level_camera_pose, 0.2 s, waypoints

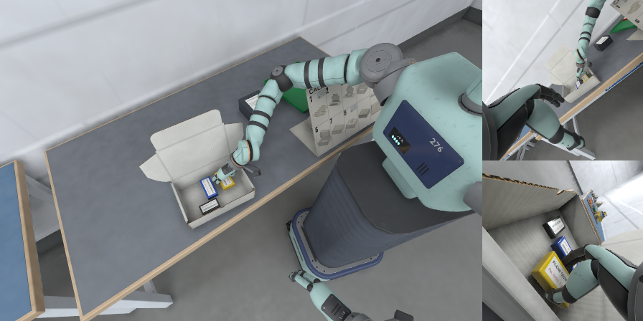R -107 814 435, -12 97 23, -88 0 -47, 45, tips 12 9 105, 18 66 105, 4 67 105. L 122 580 29, -18 97 19, 66 26 -70, 68, tips 13 1 104, 17 -79 105, 3 -79 105. Base. Camera 842, -4 84 54, 100 5 0
R473703359488597523412500453045t500500500i500500500m500500500 L530645257482597519566526430068t500500500i500500500m500500500 B500500500

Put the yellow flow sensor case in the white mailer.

R473706359488597523412500453030t501521497i499487498m499492498 Li500499500m500499500
